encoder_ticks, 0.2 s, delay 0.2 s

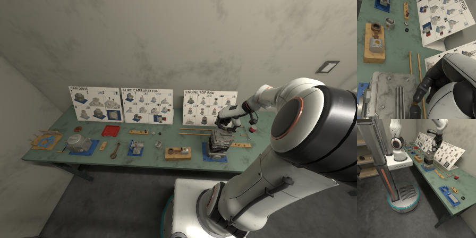R joints 27 3 121 12 69 -122, 457 -106 1035, -11 -15 -98, 50 84 -19, 0, tips 24 50 155, 26 78 158, 9 62 105, -14 57 93, -30 56 84. Torso joints 571. Base. Head 3 49. Camera 19 160 1634, 65 3 -76, 5 -100 0
2354,2082,3423,2185,2835,662,0,24,50,155,26,78,158,9,62,105,-14,57,93,-30,56,84,571,0,0,2048,2083,2610

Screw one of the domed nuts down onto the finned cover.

2341,2015,3495,2213,2665,1018,0,25,61,151,28,69,152,9,61,100,-14,58,89,-29,56,80,571,0,0,2048,2083,2610
